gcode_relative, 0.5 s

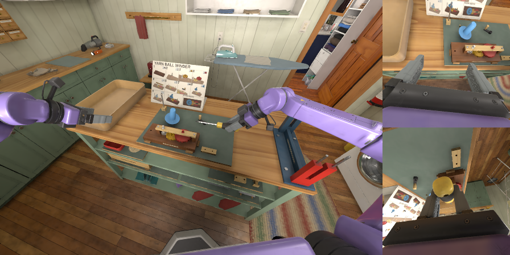R 519 -226 182, 24 56 -80, -92 40 1, 33. L 552 312 267, 63 -38 -67, -53 -85 -1, 94. Base. Head -6 46. Camera 130 -9 594, 69 -7 -72, -11 -99 0

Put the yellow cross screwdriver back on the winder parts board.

T1 G91 G1 X-0.7 Y-0.4 Z0.0 A0.0 B0.0 C0.0 S0.0
M100 (base) 66.0 0.0 0.0
